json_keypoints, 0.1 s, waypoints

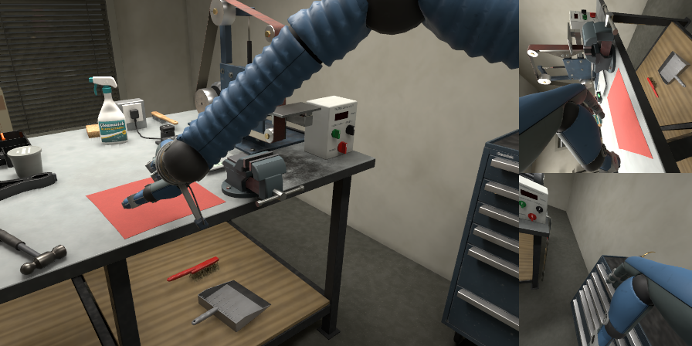R 642 102 1081, 0 0 -100, 100 0 0, 154, tips 26 -17 196, 37 167 199, 7 168 200, -22 168 194. L 406 1188 1004, 23 82 -53, -97 26 -2, 67, tips 27 -11 198, 26 -138 200, 10 -70 120, -18 -64 107. Camera -400 798 1421, 91 13 -40, 14 -99 0
{"right": {"points": [642.6, 102.6, 1200.7, 555.6, 102.3, 1080.9, 729.2, 102.4, 1080.6], "thumb": [26.3, -17.3, 196.4], "index": [37.1, 167.0, 198.5], "middle": [7.0, 167.8, 199.6], "ring": [-22.1, 168.4, 193.7]}, "left": {"points": [378.5, 1090.6, 1067.5, 363.4, 1199.7, 1002.9, 447.9, 1177.2, 1004.2], "thumb": [26.8, -10.8, 197.7], "index": [26.5, -138.4, 199.8], "middle": [10.5, -70.1, 120.2], "ring": [-18.4, -64.5, 106.6]}}

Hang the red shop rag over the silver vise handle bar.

{"right": {"points": [642.6, 102.5, 1200.7, 555.7, 102.3, 1080.8, 729.3, 102.5, 1080.6]}, "left": {"points": [386.6, 1103.9, 1030.9, 371.5, 1212.9, 966.0, 456.4, 1190.2, 967.6], "thumb": [26.7, -10.5, 198.6], "index": [26.4, -138.3, 199.8], "middle": [10.9, -70.1, 120.0], "ring": [-18.7, -64.5, 106.9]}}
